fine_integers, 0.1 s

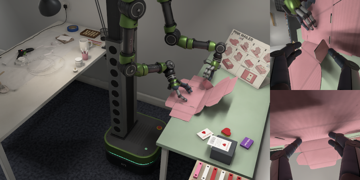R 400 -27 822, 78 8 -62, -3 100 9, 72, tips 0 -45 146, 12 44 147, -12 44 147. L 480 130 885, -16 -83 -53, 12 52 -85, 73, tips 0 45 146, 12 -45 147, -12 -45 147. Base. Camera 803 -1580 2052, -37 71 -60, 89 46 0
40029,-2714,82164,173,22414,1207,7242,0,-4528,14563,1152,4428,14674,-1151,4419,14654,47980,12961,88547,-2777,-26601,14723,7255,0,4503,14558,1151,-4462,14695,-1152,-4461,14695,0,0,0

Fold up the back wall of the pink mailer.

40105,-2793,81463,164,22523,1387,7484,0,-4674,14613,1151,4452,14729,-1152,4454,14655,48451,13746,87561,2374,-25202,15330,7280,0,4502,14565,1151,-4461,14694,-1151,-4461,14694,18,-7,1
